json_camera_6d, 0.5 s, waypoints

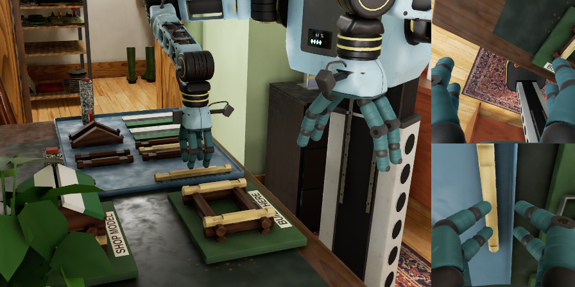R -47 36 1237, -1 94 34, 33 32 -89, 27, tips 19 -21 131, 19 22 131, -19 21 131, -19 -22 131. L 193 4 771, -1 94 35, -72 -25 64, 112, tips 19 66 131, 19 -66 131, -19 -66 131, -19 66 131. Base. Camera 527, 1 -94 -35
{"right": {"position": [-0.047, 0.036, 1.237], "rotation": [0.943, -0.102, 0.318, 0.334, 0.323, -0.886], "gripper": 0.027, "thumb": [0.019, -0.021, 0.131], "index": [0.019, 0.022, 0.131], "middle": [-0.019, 0.021, 0.131], "ring": [-0.019, -0.022, 0.131]}, "left": {"position": [0.193, 0.004, 0.771], "rotation": [-0.690, 0.248, -0.680, -0.724, -0.252, 0.642], "gripper": 0.112, "thumb": [0.019, 0.066, 0.131], "index": [0.019, -0.066, 0.131], "middle": [-0.019, -0.066, 0.131], "ring": [-0.019, 0.066, 0.131]}, "base": [0.000, 0.000, 0.000]}

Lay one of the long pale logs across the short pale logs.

{"right": {"position": [-0.053, 0.042, 1.259], "rotation": [0.943, -0.099, 0.319, 0.334, 0.334, -0.882], "gripper": 0.026, "thumb": [0.019, -0.021, 0.131], "index": [0.019, 0.022, 0.131], "middle": [-0.019, 0.020, 0.131], "ring": [-0.019, -0.022, 0.131]}, "left": {"position": [0.193, 0.005, 0.771], "rotation": [-0.690, 0.248, -0.680, -0.724, -0.251, 0.643], "gripper": 0.112, "thumb": [0.019, 0.066, 0.131], "index": [0.019, -0.066, 0.131], "middle": [-0.019, -0.066, 0.131], "ring": [-0.019, 0.066, 0.131]}, "base": [0.000, 0.000, 0.000]}
